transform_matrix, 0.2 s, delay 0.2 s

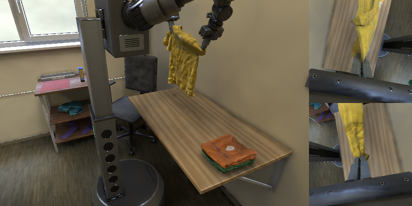R 442 -190 512, 0 50 -87, 100 1 0, 4. L 442 160 554, 0 -34 -94, -100 0 0, 3. Base. Camera -236 -1057 723, 36 81 -45, 91 -41 -1
right matrix: -0.005 1.000 -0.002 0.442 0.866 0.006 0.500 -0.190 0.500 0.001 -0.866 0.512; gripper: 0.004
left matrix: -0.001 -1.000 0.001 0.442 -0.940 0.001 -0.342 0.160 0.342 -0.002 -0.940 0.554; gripper: 0.003
base: 0.000 0.000 0.000

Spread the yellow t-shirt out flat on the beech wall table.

right matrix: -0.005 1.000 -0.002 0.442 0.868 0.005 0.496 -0.187 0.496 0.001 -0.868 0.512; gripper: 0.006
left matrix: -0.003 -1.000 0.001 0.442 -0.938 0.002 -0.345 0.162 0.345 -0.002 -0.938 0.554; gripper: 0.000
base: 0.000 0.000 0.002
